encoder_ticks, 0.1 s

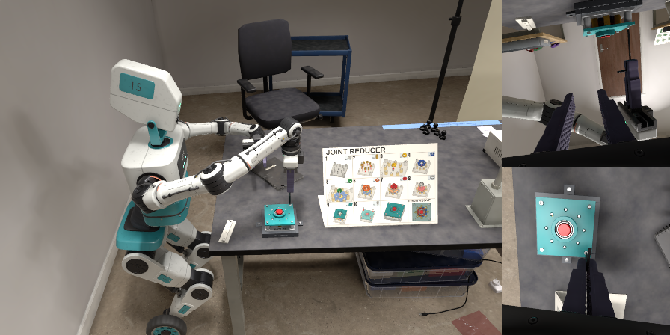R joints 116 20 -96 49 107 -108 -143, 573 -198 143, 0 0 -100, 12 99 0, 3. L joints 66 41 -60 103 141 -38 118, 461 -54 162, 0 -100 0, 100 0 0, 36. Torso joints 210. Base. Camera 451 -1253 990, -2 82 -57, 100 -2 -6
3364,2272,961,2604,3262,817,426,3,2795,2509,1368,3217,3657,1612,3395,36,210,0,0,2048

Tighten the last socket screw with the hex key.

3364,2273,962,2606,3261,817,424,0,2795,2509,1368,3217,3657,1611,3395,36,210,0,0,2048
